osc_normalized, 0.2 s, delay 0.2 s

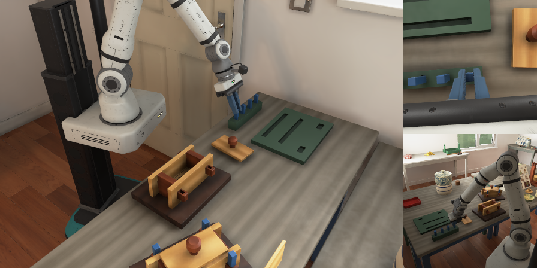R 499 100 79, 40 -12 -91, -29 -96 0, 13. Base. Camera 739 -939 723, -28 76 -58, 94 34 0

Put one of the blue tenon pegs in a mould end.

[-0.006, -0.068, 0.223, 0.000, 0.000, 0.000, 1.00, 0.000, 0.000, 0.000]
